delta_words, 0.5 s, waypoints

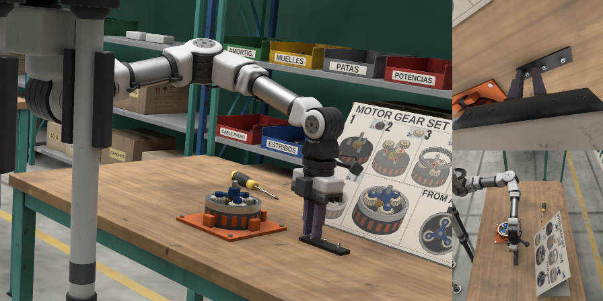R 216 439 1489, 1 100 0, 53 0 -85, 18. Base. Camera 464, 2 19 98, 100 -9 0

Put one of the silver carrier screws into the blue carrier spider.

R up 4 tipaway 0 close 18 B500500500
